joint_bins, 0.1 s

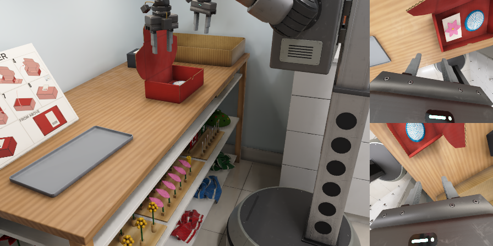R joints 121 26 -114 106 -72 19 -86, 530 -200 990, 9 0 -100, 96 -27 9, 50. L joints 122 19 -119 102 -66 25 -38, 527 160 982, 2 0 -100, -50 -87 -1, 50. Torso joints 660. Base. Camera -91 1227 1283, 40 -80 -44, -90 -44 -1

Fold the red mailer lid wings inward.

127 121 125 112 127 135 112 117 130 126 122 120 130 131 92 115 128 128 128 128
